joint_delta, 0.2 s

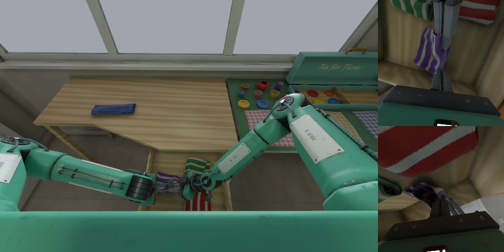R joints 74 13 -142 108 -45 -24 -50, 329 79 673, 1 80 -60, -95 19 24, 3. L joints 57 43 -115 129 25 -74 13, 321 155 679, 22 -4 -97, -98 0 -22, 4. Torso joints 618. Base. Head 0 52. Camera 129 1 1401, 61 0 -79, 0 -100 0

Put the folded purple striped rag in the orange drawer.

R493487488496516486446499 L492498496491505510499496
